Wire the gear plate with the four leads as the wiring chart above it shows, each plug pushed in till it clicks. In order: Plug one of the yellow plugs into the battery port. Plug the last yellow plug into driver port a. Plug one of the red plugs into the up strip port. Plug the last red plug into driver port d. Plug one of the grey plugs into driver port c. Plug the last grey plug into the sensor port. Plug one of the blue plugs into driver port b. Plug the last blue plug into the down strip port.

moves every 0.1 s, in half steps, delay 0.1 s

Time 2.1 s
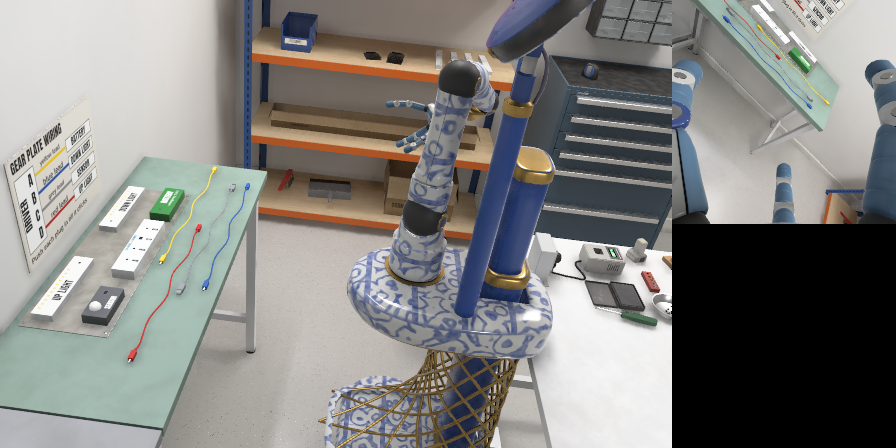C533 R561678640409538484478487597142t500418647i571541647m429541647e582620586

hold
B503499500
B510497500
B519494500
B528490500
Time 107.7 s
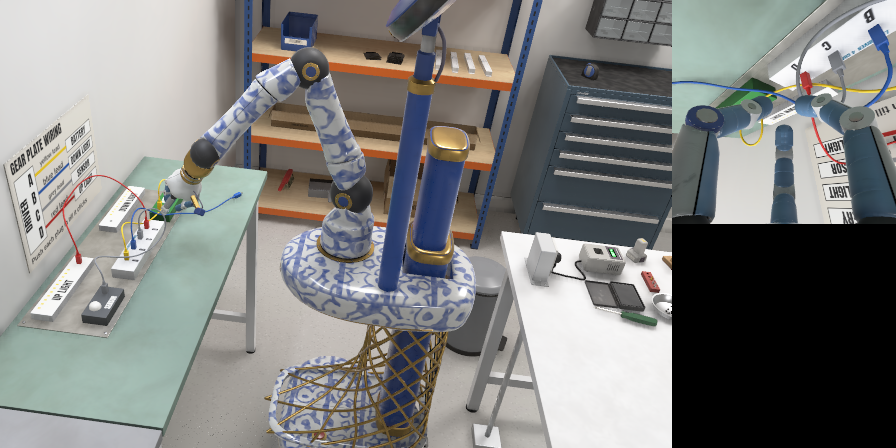C533 R410730612460583538409469472025t500480646i517510647m483510647e495626605

R532504579533490454500
R532508581528490451500e465522532
R531512580521490449500
R531516580516490446500
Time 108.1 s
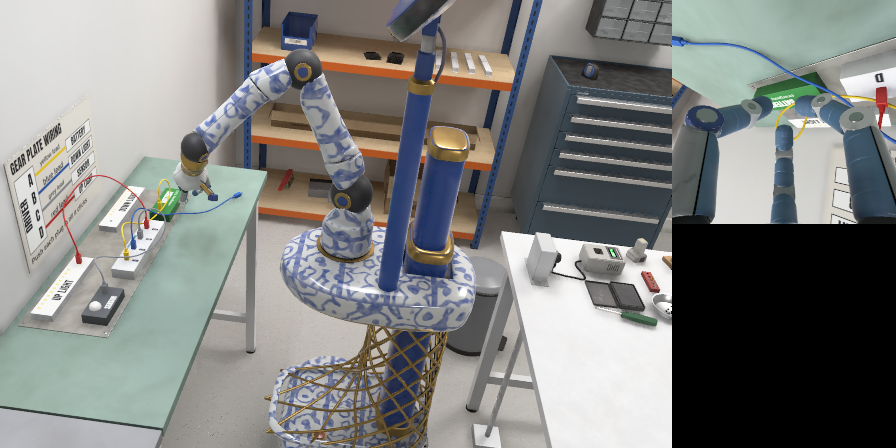C533 R417731630485583553408508461025t500480646i517510647m483510647e489630611

R530520575512490446500
R530524575506490444500
R530528578500490445500
R530530575497490447500
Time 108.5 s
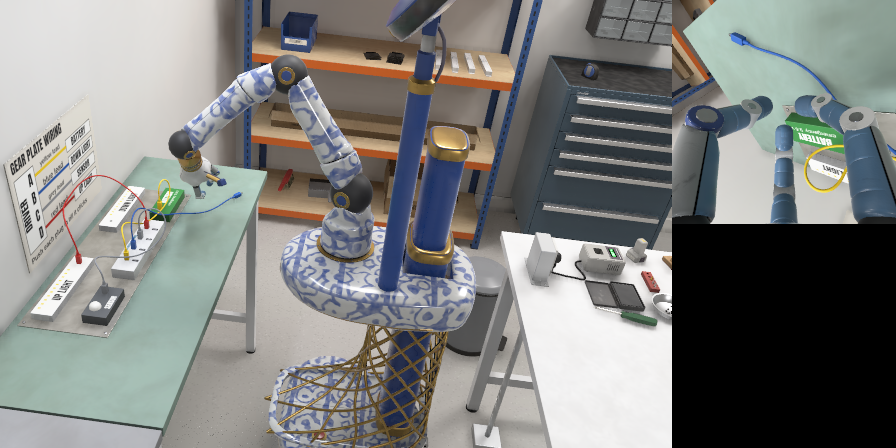C533 R424734644510581558420542457025t500480646i517510647m483510647e482636617

R527530571490492450500
R525528564487494455500e468554548
R522524558487494462500
R517518540490494475500
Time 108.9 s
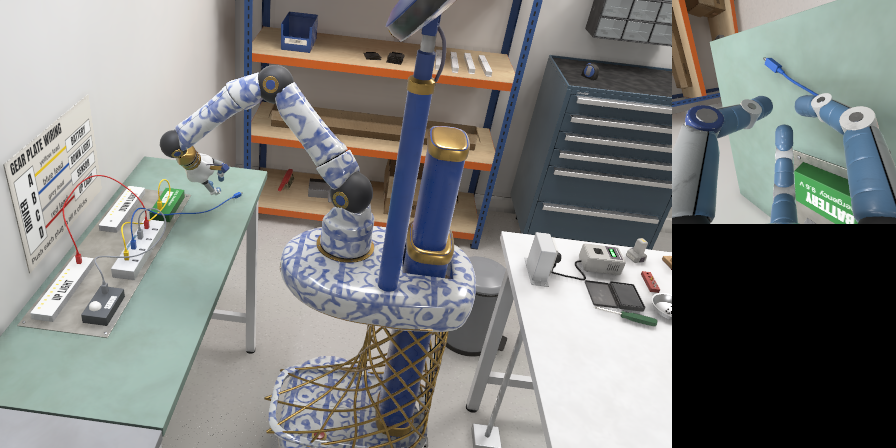C533 R431741661539575553446565447025t500480646i517510647m483510647e473649629

R508508517496498488500
hold
hold
R500500500
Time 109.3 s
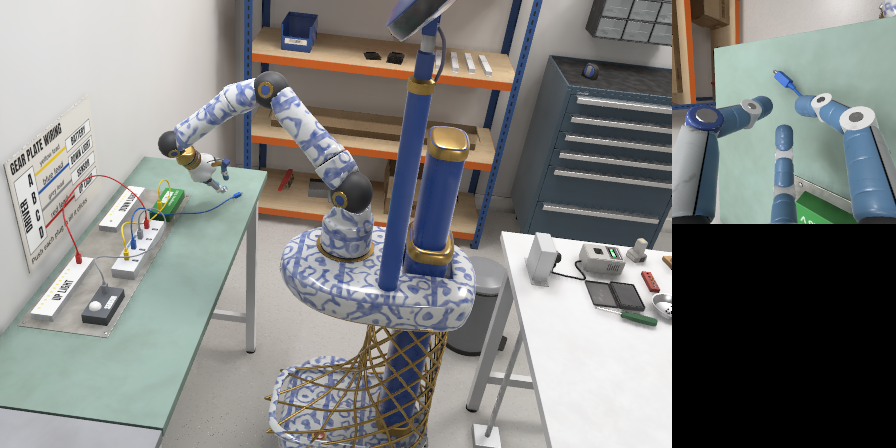C533 R433743665545573551453568444025t500480646i517510647m483510647e472652631

R506504506
R515514517502498501500
R524522525
R528526530500498500500
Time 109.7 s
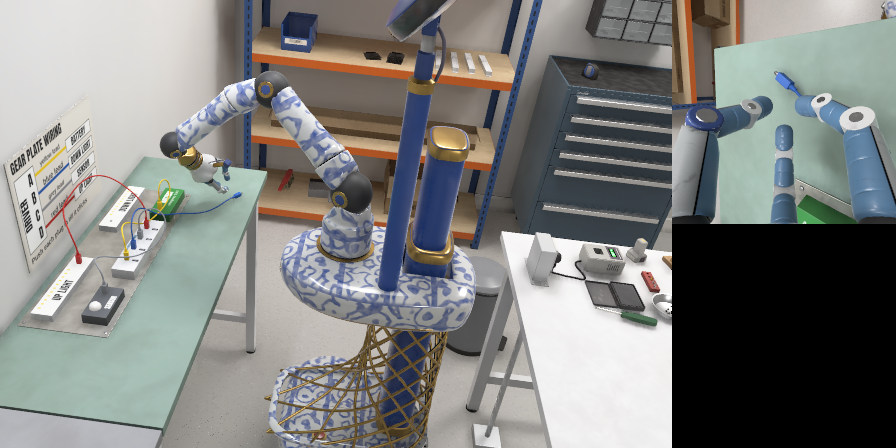C533 R434744666544573552453568444025t500480646i517510647m483510647e472651631

R529528532
R528530530500498500500
R522530524
R515530517
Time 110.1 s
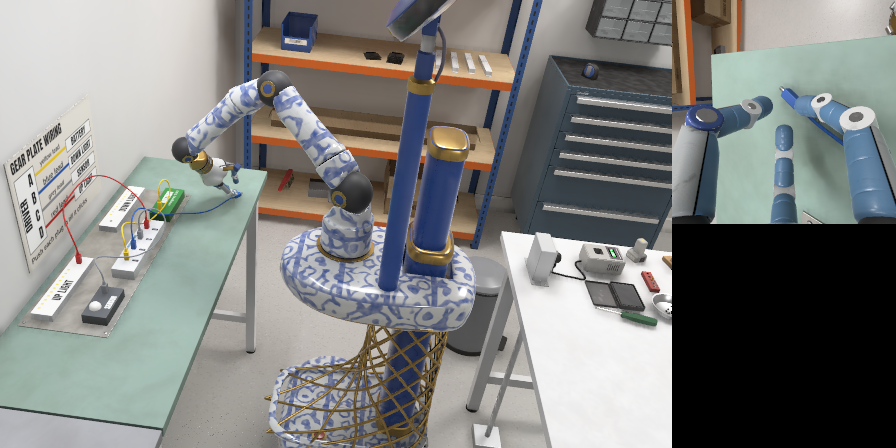C533 R440750673544573553454568444025t500480646i517510647m483510647e474652635

R509528511
R504522505
R500514500
R498510499
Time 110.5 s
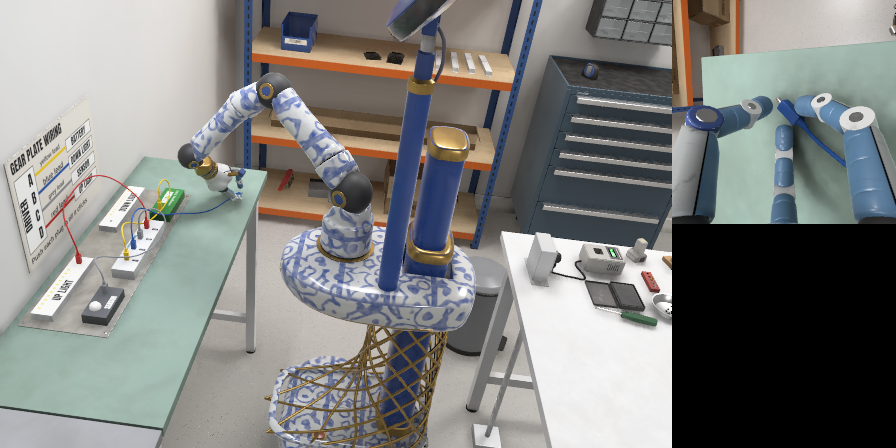C533 R442757676544573553454568444024t500480646i517510647m483510647e473655637

R500508500t500504500i495498500m505498500
R502508501
Rt500504500i495500500m505499500
R500506500t500504500i496500500m505500500
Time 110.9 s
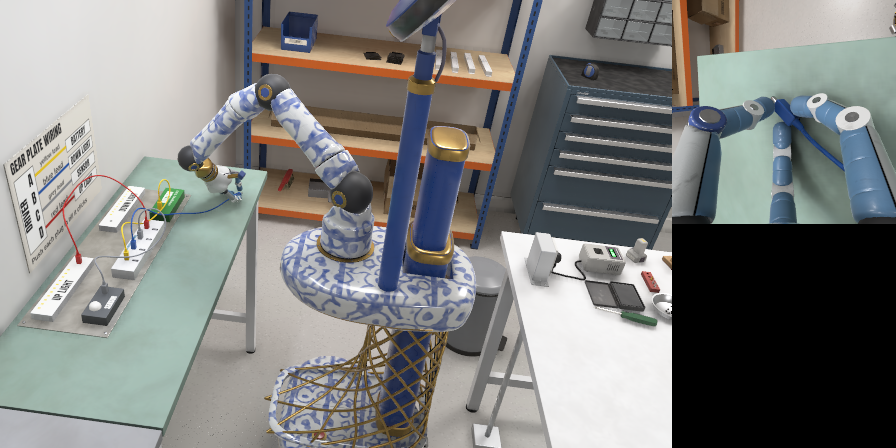C533 R442758676543573553454568444015t500483646i514506646m487505646e472656637

R500506500t500504500i500502500m500502500
R502506501t500504500
R502506501t500504501i500504501
R502506501t500504498i493500498m507500498
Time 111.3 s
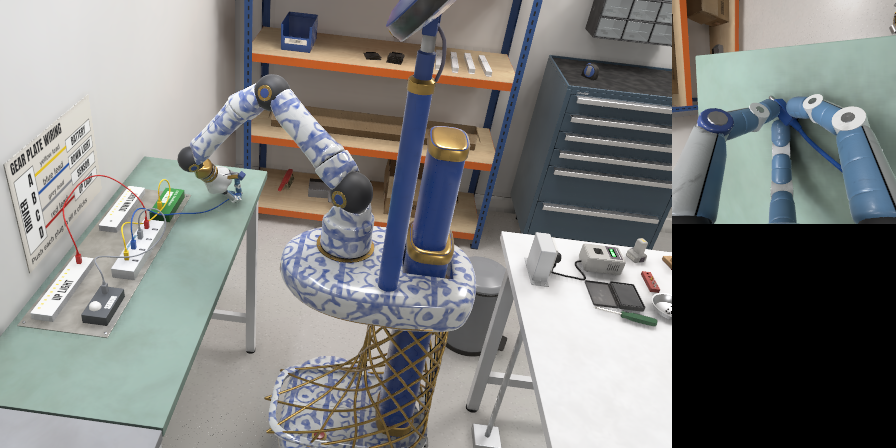C533 R442758676543573553454568444011t500487646i513504645m487504645e472656637

Rt500510494i485495493m516494493
R502508501t500511493i483494491m518493491
R500502500t500511493e504502508
R500490500t500512493i483494491m518494490
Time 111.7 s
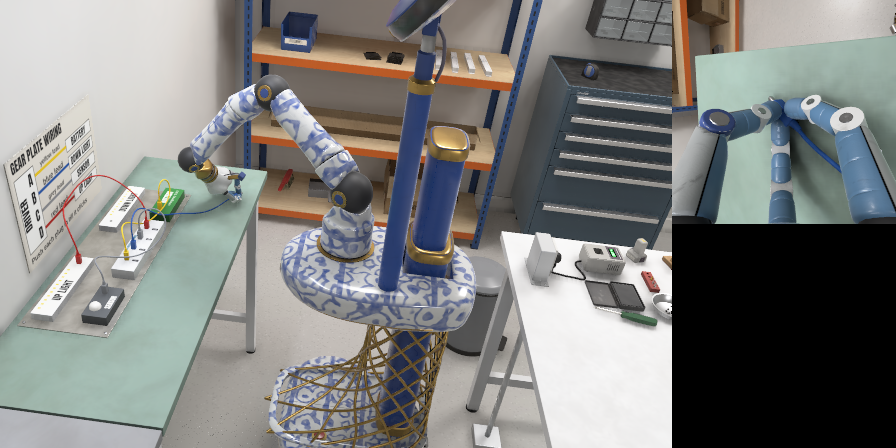C533 R442758676544573553454569444006t500490645i512503645m489502645e472656637

R502478501i482494490m519494489
R502468501t500508496i480493488m521493487
R500466500i478492486m522492486
R500466500t500508496i477492485m523491485
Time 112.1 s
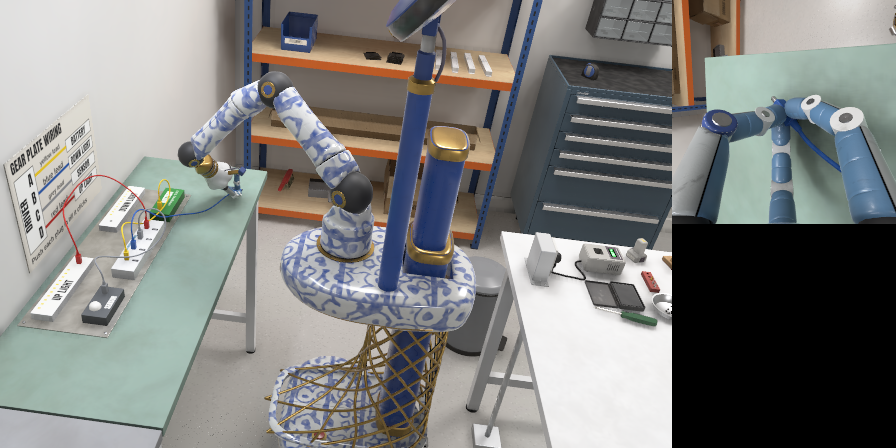C533 R442754676543573553454568444004t500494643i512503645m489503645e474654637

R500474500i476491484m524491484
R500488500t500508495
hold
Ri475492484
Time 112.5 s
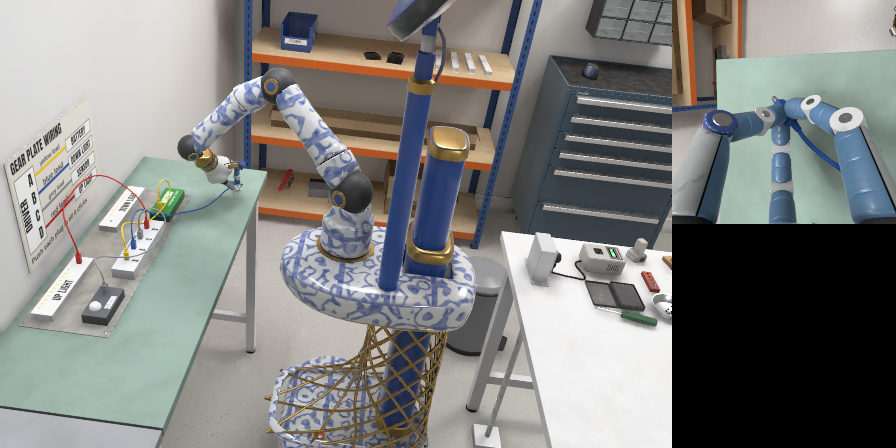C533 R442749676543573553454568444003t500494643i511503645m489502645e476651636

Rt500507496m525491483
R497488493t500509495i473491481m527490481
R489468481t500510494i472490480m528490479
R484456470504502505500
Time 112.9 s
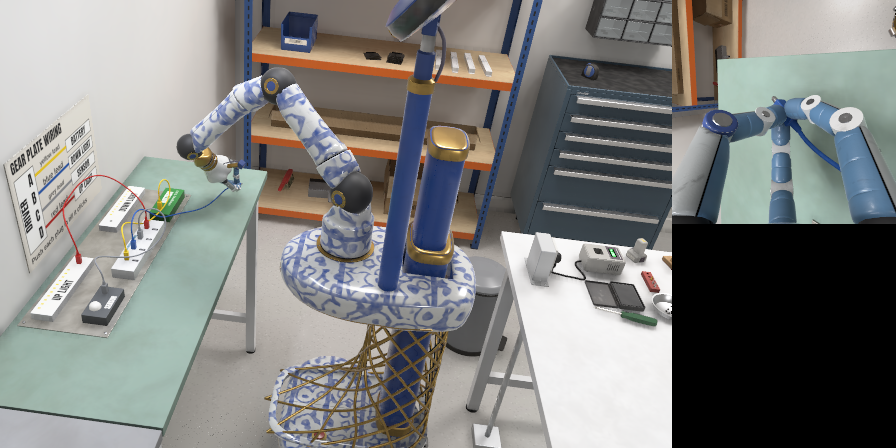C533 R441746674543573553454568444003t500494643i511503645m490502645e477649634

R481454463509504516500
R476458453517508525500t500509495
R472462441520512535500i471491479
R466468432520514542500m529491479e517466456
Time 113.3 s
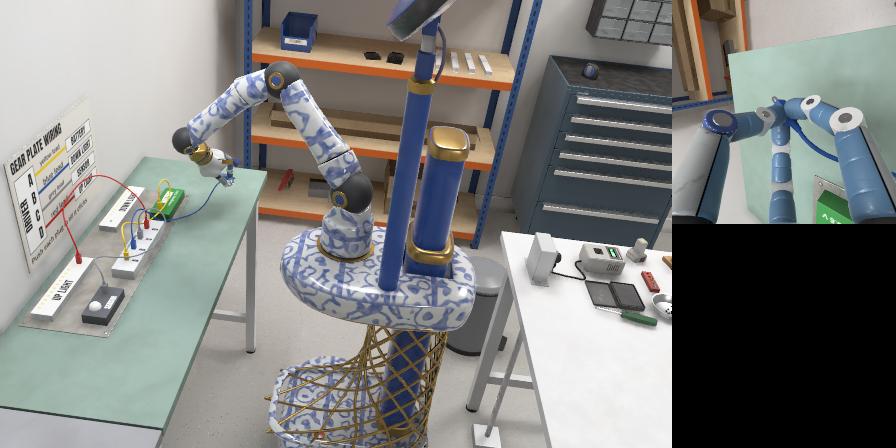C533 R437738666535574558442565452003t500494643i511503645m490502645e479644628

R465472426518514545500e514468457
R463478422515514546500e511472454
R461484421511514548500t500508496e510478456
R461488421506516549500i470492479
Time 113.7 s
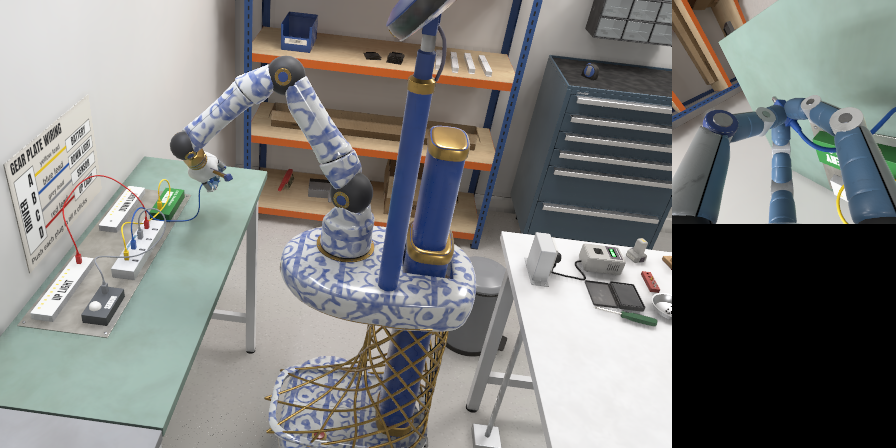C533 R428733650516574565418546467003t500494643i511503645m490502645e482636618

R459488420503516550500
R456488425498516549500m530491478
R449492428495516552500t500507496
R443492438491516549500
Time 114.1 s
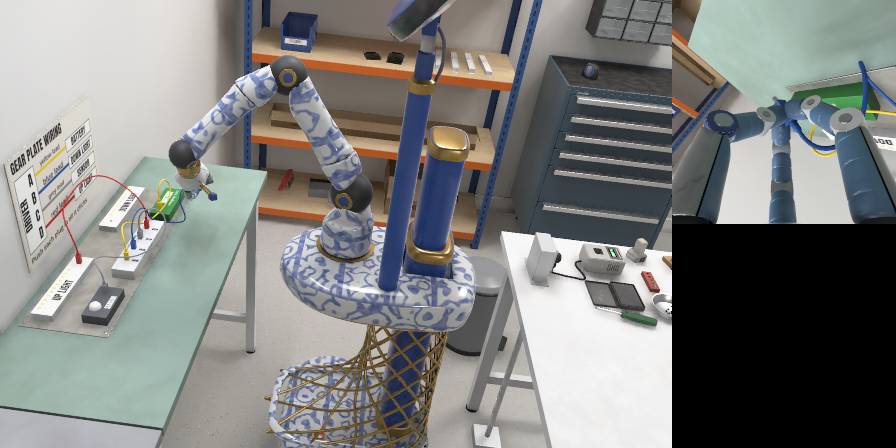C533 R418730633495576565403512478003t500494643i511503645m490503645e483633610

R434492444487516549500
R426496456484516547500
R418498468479514546500t500506497e483512503
R413500479476514544500i470492478
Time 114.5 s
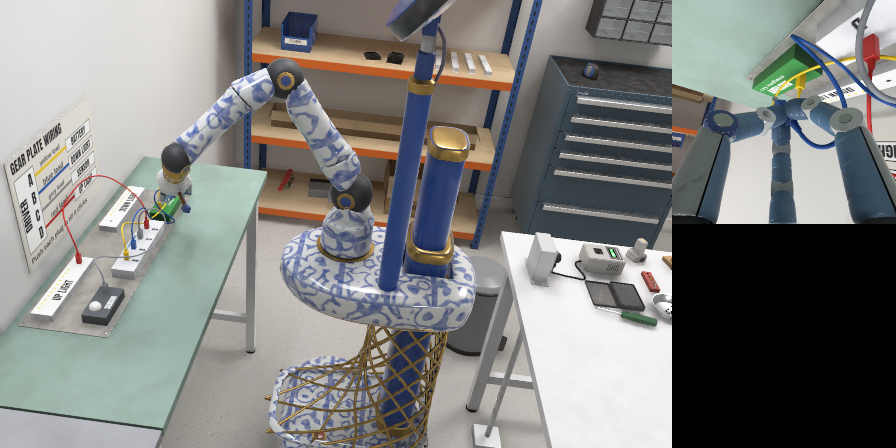C533 R403729621475576559403475491003t500494643i511503645m490503645e481634605

R411500489471516543500
R410502498468516541500
R410506505466516537500t500505497m530492477
R411512508463516533500
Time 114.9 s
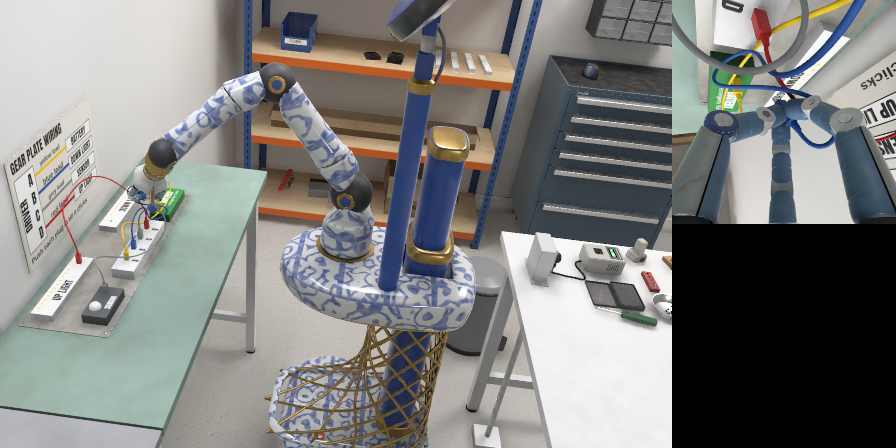C533 R383730618458578547416448512003t500494643i511503645m490503645e476638607

R418518511464516529500t500514491i474488482m526488481
R430526511469512525500e470538531
R446536510479508517500
R463542509486504510500
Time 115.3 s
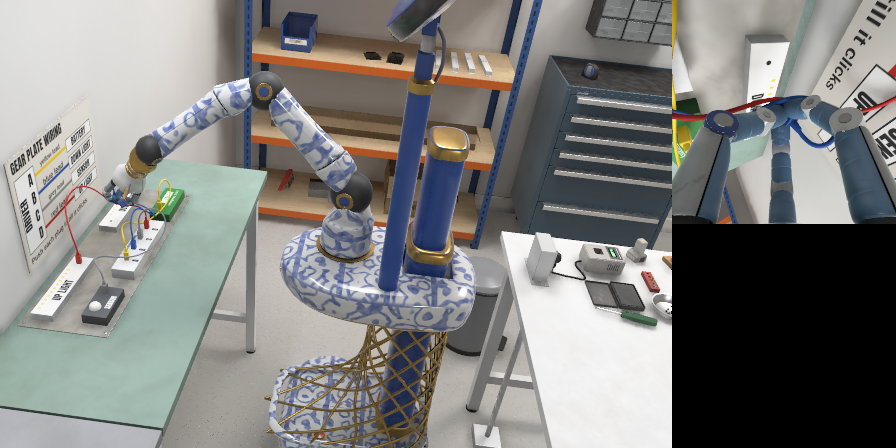C533 R366734619448579533429438535003t500495643i511502645m490502645e469645613

R478546507
R492536509
R497516505
hold
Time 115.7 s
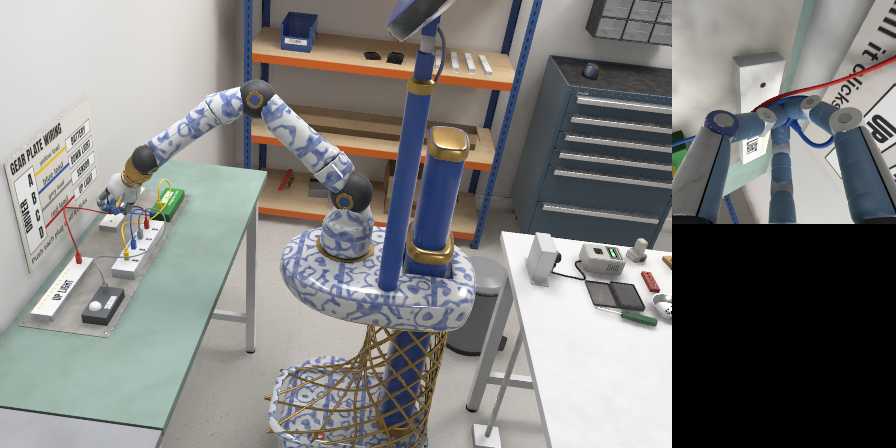C533 R362742620446578530431438538002t500495643i511502645m490502645e464652614

hold
R500504500498512499500
R498506499497522498500
R497508498496528495500
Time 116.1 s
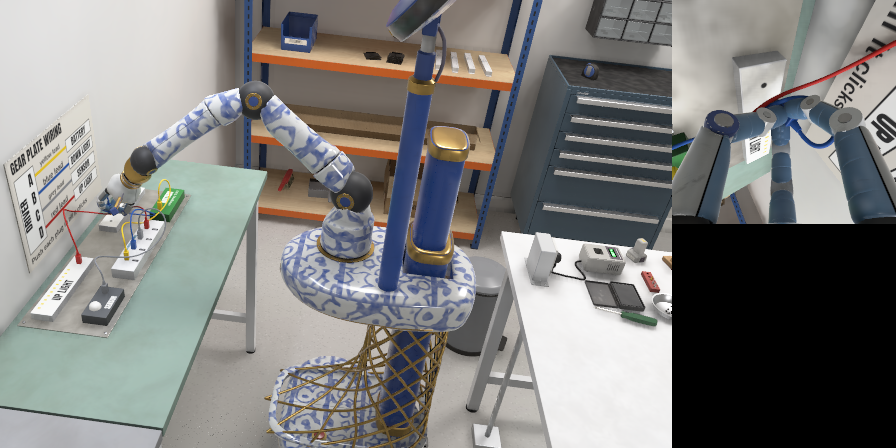C533 R361743620449579533434439544002t500495643i511502645m490502645e463653613

R497506501496530495500
R498506499495530497500
R498506499495528497500
R497508501495528497500
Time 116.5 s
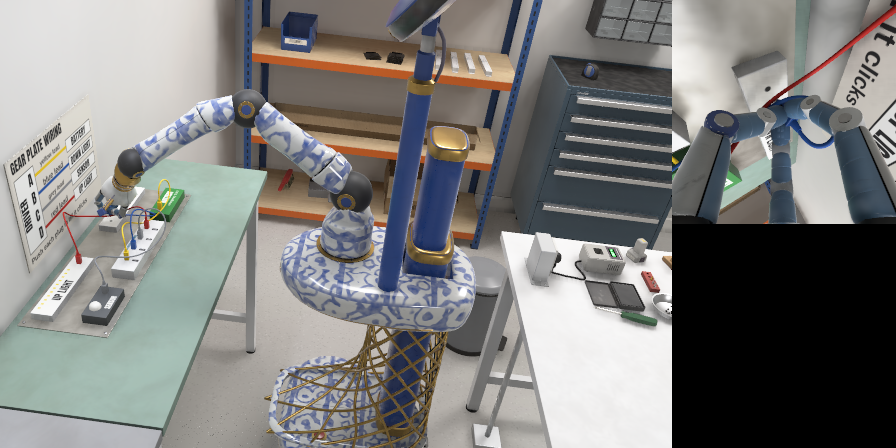C533 R361745620458582540443442558002t500495643i511502645m490502645e459657610

R497506501497526498500
R498504499498516499500
hold
hold
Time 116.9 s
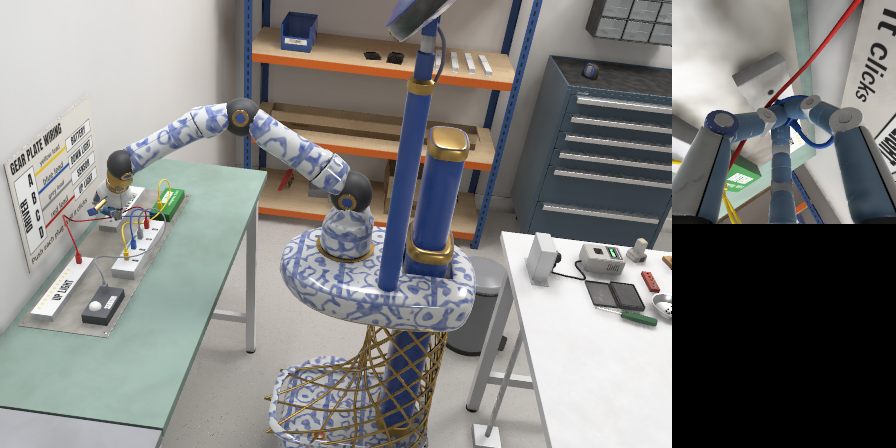C533 R361746620466583543451445568002t500495643i511502645m490502645e456662608

hold
R500498500502488501500
R502498501505478503500e513482516
R503498502505474503500
R504500501505472503500
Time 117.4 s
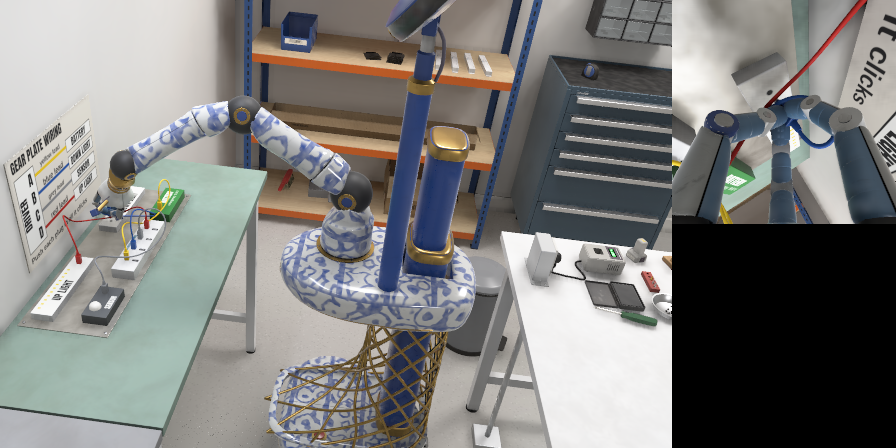C533 R361746620462582542447443563002t500495643i511502645m490502645e457660609

R503500499505470503500
R503498499505472503500
R504500501505474503500
R503498502503474502500
